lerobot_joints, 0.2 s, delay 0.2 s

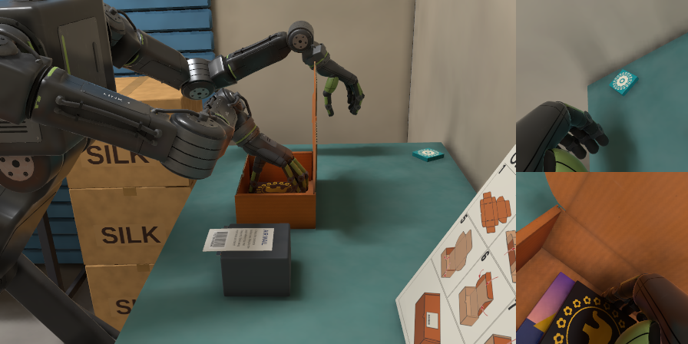R joints 63 -9 -93 83 26 -90 94, 427 159 814, 1 0 -100, 100 1 1, 96, tips 15 -9 124, 21 102 125, 4 101 125, -13 101 122, -27 95 107. L joints 40 45 -16 82 37 -78 20, 584 442 913, 1 -1 -100, -97 -26 0, 47, tips 15 -16 124, 21 -78 126, 4 -77 126, -12 -78 121, -28 -80 109. Torso joints 412. Base. Camera 511 -916 1297, -11 92 -38, 99 10 -5
{"right_j1.pos": 63.4, "right_j2.pos": -8.8, "right_j3.pos": -93.5, "right_j4.pos": 83.1, "right_j5.pos": 26.4, "right_j6.pos": -90.0, "right_j7.pos": 93.6, "right_grip.pos": 100, "right_thumb_x.pos": 14.9, "right_thumb_y.pos": -9.4, "right_thumb_z.pos": 123.8, "right_index_x.pos": 20.9, "right_index_y.pos": 102.3, "right_index_z.pos": 125.4, "right_middle_x.pos": 3.6, "right_middle_y.pos": 100.7, "right_middle_z.pos": 125.1, "right_ring_x.pos": -13.1, "right_ring_y.pos": 101.2, "right_ring_z.pos": 121.7, "right_little_x.pos": -27.3, "right_little_y.pos": 94.7, "right_little_z.pos": 107.1, "left_j1.pos": 40.0, "left_j2.pos": 45.2, "left_j3.pos": -15.8, "left_j4.pos": 81.9, "left_j5.pos": 37.1, "left_j6.pos": -77.5, "left_j7.pos": 19.7, "left_grip.pos": 49, "left_thumb_x.pos": 14.7, "left_thumb_y.pos": -15.9, "left_thumb_z.pos": 124.2, "left_index_x.pos": 20.8, "left_index_y.pos": -77.7, "left_index_z.pos": 125.7, "left_middle_x.pos": 4.2, "left_middle_y.pos": -77.5, "left_middle_z.pos": 125.7, "left_ring_x.pos": -12.4, "left_ring_y.pos": -78.2, "left_ring_z.pos": 121.3, "left_little_x.pos": -27.5, "left_little_y.pos": -80.2, "left_little_z.pos": 109.1, "t1.pos": 412.3, "forward.pos": 0.0, "left.pos": 0.0, "turn_left.pos": 0.0}

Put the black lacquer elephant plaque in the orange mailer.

{"right_j1.pos": 62.8, "right_j2.pos": -9.0, "right_j3.pos": -93.9, "right_j4.pos": 82.1, "right_j5.pos": 25.9, "right_j6.pos": -89.2, "right_j7.pos": 93.6, "right_grip.pos": 85, "right_thumb_x.pos": 13.8, "right_thumb_y.pos": 5.5, "right_thumb_z.pos": 126.8, "right_index_x.pos": 20.7, "right_index_y.pos": 96.4, "right_index_z.pos": 127.3, "right_middle_x.pos": 4.6, "right_middle_y.pos": 93.7, "right_middle_z.pos": 126.1, "right_ring_x.pos": -13.2, "right_ring_y.pos": 98.0, "right_ring_z.pos": 122.8, "right_little_x.pos": -27.3, "right_little_y.pos": 94.8, "right_little_z.pos": 107.3, "left_j1.pos": 40.1, "left_j2.pos": 45.1, "left_j3.pos": -15.8, "left_j4.pos": 81.6, "left_j5.pos": 37.1, "left_j6.pos": -77.4, "left_j7.pos": 19.6, "left_grip.pos": 49, "left_thumb_x.pos": 14.9, "left_thumb_y.pos": -15.9, "left_thumb_z.pos": 124.5, "left_index_x.pos": 20.7, "left_index_y.pos": -77.1, "left_index_z.pos": 125.7, "left_middle_x.pos": 4.2, "left_middle_y.pos": -77.5, "left_middle_z.pos": 125.6, "left_ring_x.pos": -12.4, "left_ring_y.pos": -78.2, "left_ring_z.pos": 121.3, "left_little_x.pos": -27.4, "left_little_y.pos": -80.2, "left_little_z.pos": 109.2, "t1.pos": 412.4, "forward.pos": 0.1, "left.pos": -0.1, "turn_left.pos": 0.0}
